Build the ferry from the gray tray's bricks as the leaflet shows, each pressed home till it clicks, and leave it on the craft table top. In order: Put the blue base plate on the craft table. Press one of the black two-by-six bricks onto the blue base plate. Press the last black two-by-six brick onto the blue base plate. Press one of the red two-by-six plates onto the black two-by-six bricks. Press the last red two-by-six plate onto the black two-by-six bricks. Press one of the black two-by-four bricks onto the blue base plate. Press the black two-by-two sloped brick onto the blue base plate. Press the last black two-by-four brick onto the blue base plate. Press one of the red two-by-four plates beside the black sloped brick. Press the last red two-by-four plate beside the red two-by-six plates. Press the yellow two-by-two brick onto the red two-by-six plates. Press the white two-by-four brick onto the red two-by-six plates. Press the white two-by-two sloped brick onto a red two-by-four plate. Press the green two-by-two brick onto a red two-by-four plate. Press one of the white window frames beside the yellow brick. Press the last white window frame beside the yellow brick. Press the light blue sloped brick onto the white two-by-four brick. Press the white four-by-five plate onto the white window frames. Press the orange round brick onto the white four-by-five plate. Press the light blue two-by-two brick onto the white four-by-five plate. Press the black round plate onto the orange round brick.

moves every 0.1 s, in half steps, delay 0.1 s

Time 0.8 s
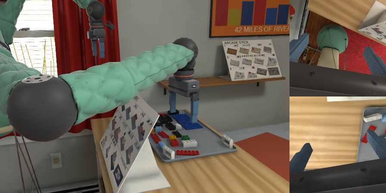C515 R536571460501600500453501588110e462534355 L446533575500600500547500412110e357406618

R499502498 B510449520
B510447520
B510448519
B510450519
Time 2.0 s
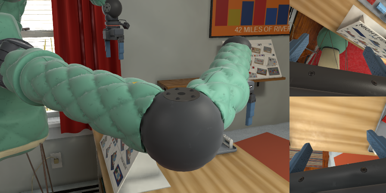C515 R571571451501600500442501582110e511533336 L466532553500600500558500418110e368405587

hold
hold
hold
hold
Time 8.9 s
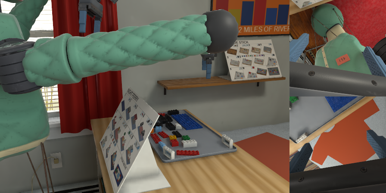C515 R575555566504599517505483598110e546501427 L450505501491597476479474406110e382423609

R500502493
hold
hold
R494514506498510501489
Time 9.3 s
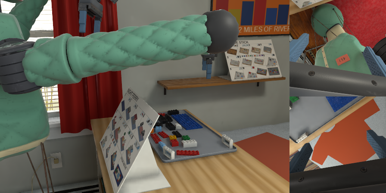C515 R575555565504598517505483598110e546501427 L450505501491597476479474406110e382423609

R488534518499522503500
R480560535498538504500
R476578544494550506500
R471586550494556506500
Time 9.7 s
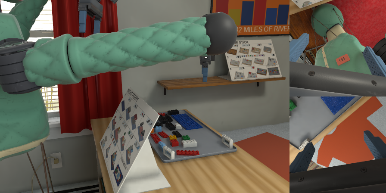C515 R573564571505599514525485596099e546504436 L450505501491597476479474406110e382423609

R470590549494558506500
R470586549494560506500e487538616
R470586546494558506500
R470586549496558505500
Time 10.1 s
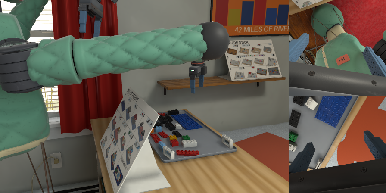C515 R567583582504600507564492577099e545509451 L450505502491597476479474406110e383423608

R469588547496558505500
R471584547496558505500
R471584547497556507500
R476572537496544505500
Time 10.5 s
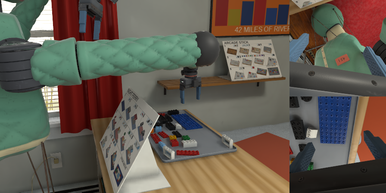C515 R560601593502600502590498543099e542519466 L450505501491597476479474406110e383422608

R484558523498530504500
R491550508500514500500
R496554498
R499546496
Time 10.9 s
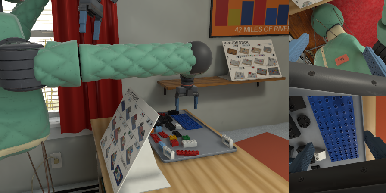C515 R557614598500600500597500526099e541525471 L450505502491597476479474406110e383422607

R502536496e476542561
R501522497500500500500e476536561
Re476526559
hold
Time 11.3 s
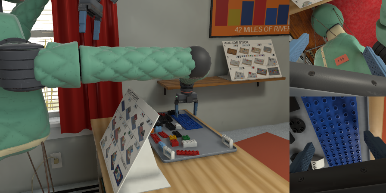C515 R557620598500600500597500526099e540527473 L450505501491597476479474406110e383422607

hold
R501518497
R501530497
R501532497
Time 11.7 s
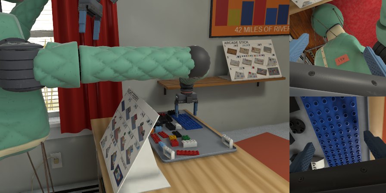C515 R557622598500600500597500526099e540529474 L450505501491597476479474406110e383422608

R501522497
R499514496
R499508496502500499460
R499502496502500499460
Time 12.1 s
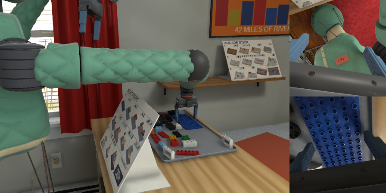C515 R558627598500600500597500526099e540530474 L450505501491597476479474406110e383422607

R499500496500500500460
R501500497500500500490
R499500498500500500490
R499492498500500500490
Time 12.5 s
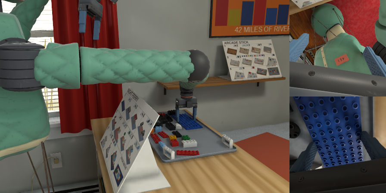C515 R558627598500600500597500526089e540530474 L450505501491597476479474406110e383422607

R500482500
R502468499
R500462493
R501464476500492500500
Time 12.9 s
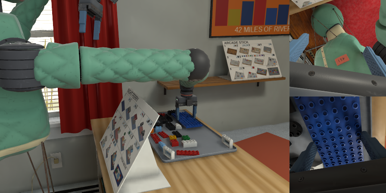C515 R557622598500600500597500526089e540527472 L450505501491597476479474406110e383422607

R503474453500484500500
R505484420500472500500
R506488393500462500500
R507492383500458500500
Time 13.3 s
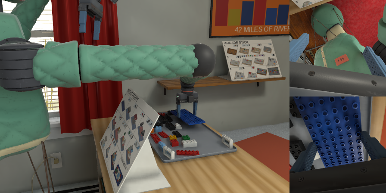C515 R558617587500600500591500541089e545524456 L450505502491597475479474406110e383422607

R506492381498458501500
R505492384498458501500e508506447
R507492383498456501500e506504439
R507494386498456501500e503500438
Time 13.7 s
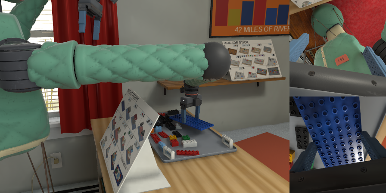C515 R559615562500600501574499567089e548521434 L450505500491597476479475406110e383422608

R507496386498456501500
R505498384498456501500
R506498381500458500500
R505502380500458500500
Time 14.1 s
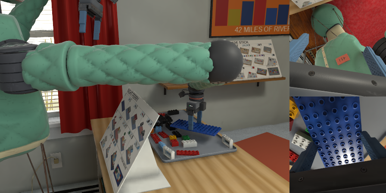C515 R560614541500600500552500585089e547520416 L450505501491597475479474406110e382424609

R507502379500456500500e488502431
R505502380498456501500e486500435
R505500384498458501500e484502439
R504506385498458501500e480510437
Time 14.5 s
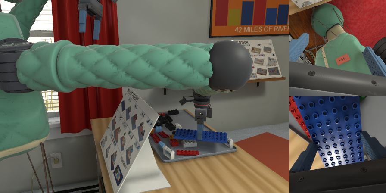C515 R561614513500600501519499598089e541520387 L450505501491597476479474406110e382423609

R506512381500456500500e476508434
R506522381500456500500 Le503522529
R507528386500458500500
R502536412500468500500
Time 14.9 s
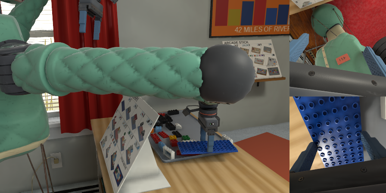C515 R562616488500600501486499599089e532521365 L450505501491597476479474406110e382423609

R501538440500478500500
R502522470
R501510490
R499502498499500498500
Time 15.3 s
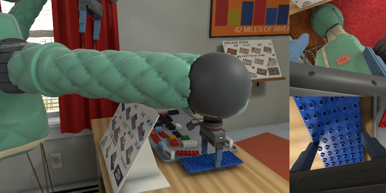C515 R563622478500600501473499596089e529523360 L450505501491597476479474406110e382424609

hold
R499500496500500500500
R499502496
R499514496
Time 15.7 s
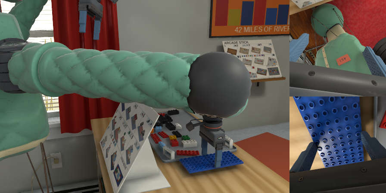C515 R563622478500600500473500596089e529523360 L450505501491597476479474406110e382423609

R501526497
R501526497
R499518498
R498512497
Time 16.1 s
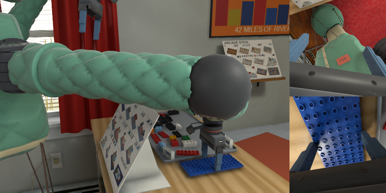C515 R563627478500600500473500596089e530524361 L450505501491597476479474406110e382423609

hold
R499504496
hold
hold
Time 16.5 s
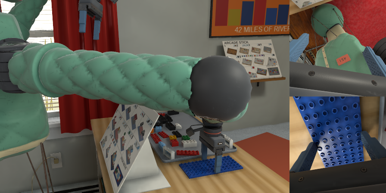C515 R563628477500600500473500596089e530525361 L450505501491597476479474406110e382423609

hold
R501502497500500500511
hold
hold
hold
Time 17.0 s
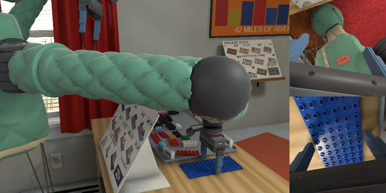C515 R563628478500600500473500596100e530525361 L450505501491597476479474406110e382423609

R499494498
R499484498
R495476508
R490476525
R481478558
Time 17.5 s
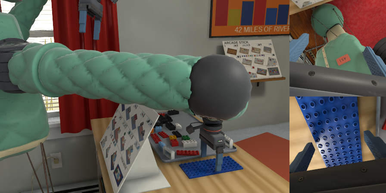C515 R562624479500600500473500596100e530524362 L450505501491597476479474406110e382423609

R470482593e555494613
R465486611500498500500e559494634
R462488618e555494643
R461490616e549496645
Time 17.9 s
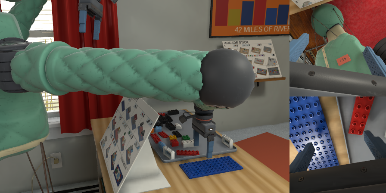C515 R556620500500600500472500596100e539522381 L450505501491597476479474406110e382423609

R462490613
R463490615501498502500
R463494615
R462496618e523506652
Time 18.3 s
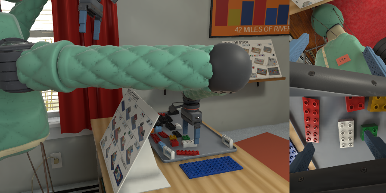C515 R548618525499600499471500596100e546522405 L450505501491597476479474406110e382423609

R463496615502498499500e515506655
R463496615e508512655
R461498616e501518655
R462500618e494520655
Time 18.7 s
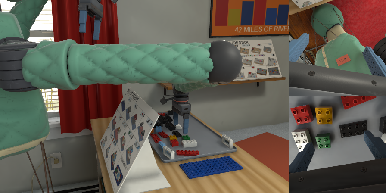C515 R540617551500600499470500596100e548521431 L450505501491597476479474406110e383423609

R462500618e488522654
R462502618502498499500e479522655
R463504615
R464508612
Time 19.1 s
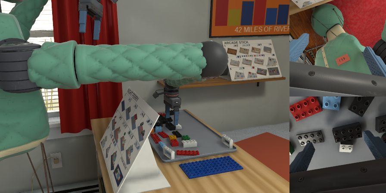C515 R533617577500600500470500595100e545523456 L450505501491597476479474406110e382423608

R463508615500498500500
R466510601
R475512571
R486512538
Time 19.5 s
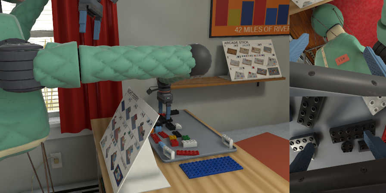C515 R525619600500600499469501595100e539527477 L450505502491597475479474406110e383423607

R497506509
hold
R500498493
hold
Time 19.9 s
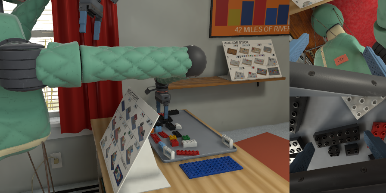C515 R524621604500600499469500595100e538527478 L450505501491597476479474406110e384422606

hold
hold
R501506504
hold
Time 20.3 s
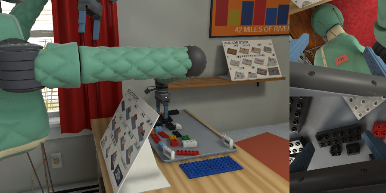C515 R524620603500600500469500595100e538527479 L450505500491597476479475406110e383423608

hold
hold
hold
R502500492502500499500
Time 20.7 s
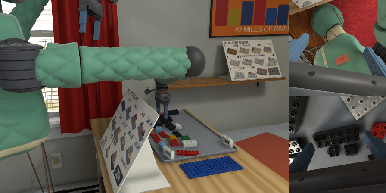C515 R524621604500600499469501595100e538527479 L450505502491597475479474406110e383423607

R501504490
R499510491
R498514494
R501512497
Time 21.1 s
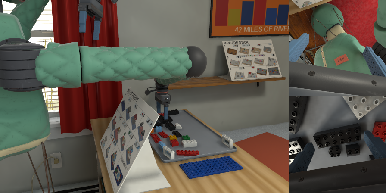C515 R524622603500600500469500595100e538528478 L450505501491597476479474406110e383422607

R500508500500500500460
R500506500500500500460
R500504500500500500460
R500504500502500499490
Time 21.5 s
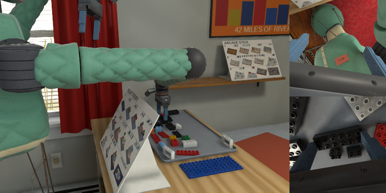C515 R524623603500600500469500595089e538529479 L450505501491597476479474406110e383423608

R501502497502500499490
R499494496500500500490
R501484494
R499468496
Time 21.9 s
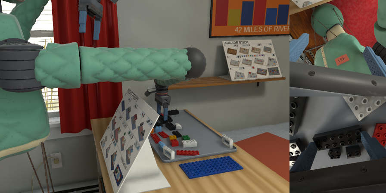C515 R524623604500600500469500595089e538528478 L450505502491597476479474406110e383423607

R500458493500502500500e486496533
R504464476500508500500e491496523 Le495532544
R513476454500516500500
R524484420500528500500
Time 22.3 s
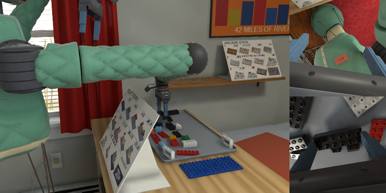C515 R525615601500600500473500596089e540523473 L450505501491597476479474406110e383422607

R530494392500540500500
R534494380500544500500
R533494378500544500500e515504435
R532496381500544500500e511502433 Le494532549
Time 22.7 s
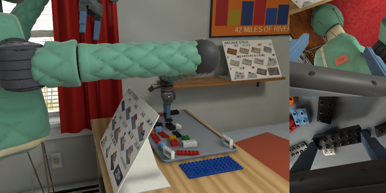C515 R531613579500600501500499600089e546520450 L450505501491597476479474406110e383422607

R534498380498546501500e509502430
R532504384498544501500
R533504383498544501500
R535502382498544501500
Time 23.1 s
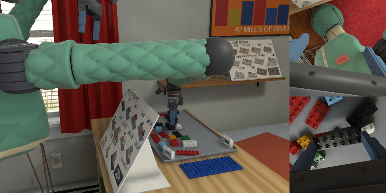C515 R538613553501600501533499594089e548519426 L450505501491597476479474406110e382424609

R533504383498544501500e497506426
R533506378500544500500e492506419
R533508378500544500500e489506421
R531512379500544500500e486514423
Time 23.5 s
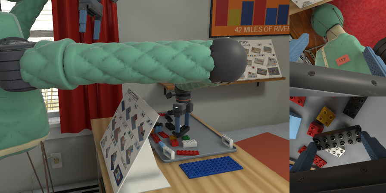C515 R545614528500600501562499579089e545519400 L450505501491597476479474406110e383423609

R533506383500544500500e483506430
R530512382498542501500
R532512381498542501500
R532514381500544500500
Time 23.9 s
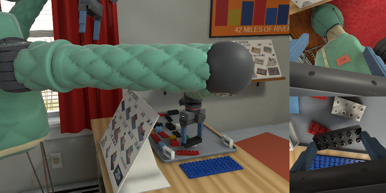C515 R552615503500600500584500555089e538521377 L450505501491597476479474406110e382423609

R532518384500542500500
R525524407500532500500
R515526440500522500500e497506495 Le503528529
R507518471500512500500
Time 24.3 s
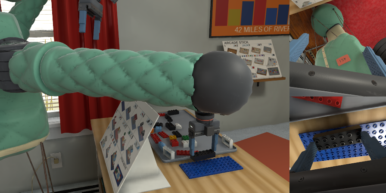C515 R558619482500600501595500530089e530523361 L450505501491597476479474406110e382423609

hold
hold
hold
R499502496
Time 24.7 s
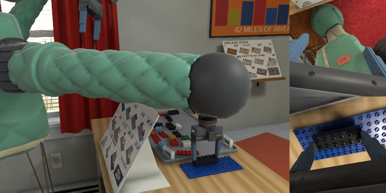C515 R558620480500600501596500527089e529523360 L450505501491597475479474406110e382423610

hold
R498502494
R498502494
hold
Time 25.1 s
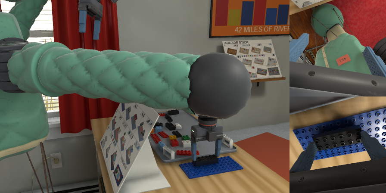C515 R558621480500600501596500527089e529523360 L450505501491597476479474406110e383423609

hold
hold
R499504498
R500504500
R500504500
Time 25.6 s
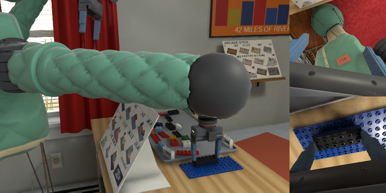C515 R558621480500600501596500527089e529523360 L450505501491597476479474406110e382423609

R501506497
R501508497
R501510497
R498514497
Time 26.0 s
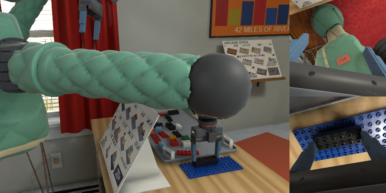C515 R558622480500600501596500527089e529524360 L450505501491597476479474406110e382423609

R498520497499500498500
R499528496
R499536496
R499536496
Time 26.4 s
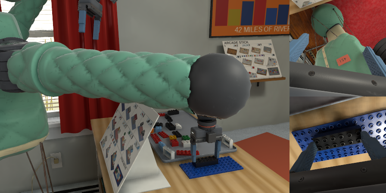C515 R558623480501600500596499527089e530524361 L450505501491597476479474406110e383423609

R499528496
R499512496
R499500496500500500500
R499496496
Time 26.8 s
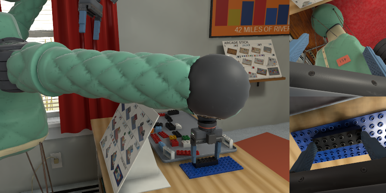C515 R558623480500600500596500527089e530525361 L450505501491597476479474406110e383424609

hold
hold
hold
hold
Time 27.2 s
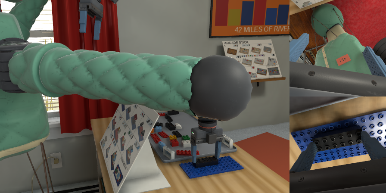C515 R558623480500600500596500527089e530524361 L450505501491597476479474406110e382423609

hold
R501502497500500500510
R501502497500500500509
R498500497
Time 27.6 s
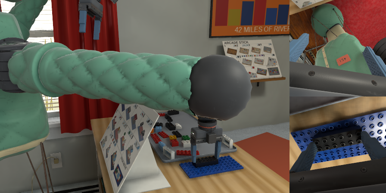C515 R558623480500600500596500527089e530524361 L450505501491597476479474406110e382423609

R498500497
hold
R501492497
R499482498
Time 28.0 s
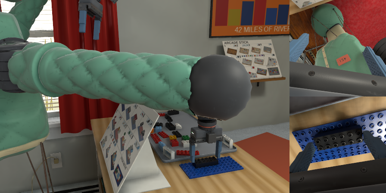C515 R558622480500600500596500527098e530524361 L450505501491597476479474406110e382423609

R493476514500502500500
R484478534500506500503e532490560
R469482566500512500500e545486587
R457488591500518500500e553492611
